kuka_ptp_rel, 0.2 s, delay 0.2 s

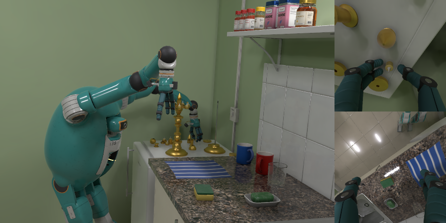R joints 132 5 96 70 74 114 39, 510 -321 367, 0 0 -100, 0 100 0, 126, tips 0 -75 146, 12 74 147, -12 74 147. L joints 90 94 -122 56 -48 51 106, 400 735 21, 14 11 -98, -76 64 -3, 31, tips 0 24 146, 12 -23 147, -12 -23 147. Torso joints 464. Base. Camera 982 -1772 633, -30 94 -17, 95 31 4

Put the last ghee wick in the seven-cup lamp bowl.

L: GRIP(15.8)
L: SET_thumb({thumb_x 0.0, thumb_y -3.3, thumb_z 0.0})
L: SET_index({index_x 0.0, index_y 2.9, index_z 0.0})
L: SET_middle({middle_x 0.0, middle_y 2.5, middle_z 0.0})
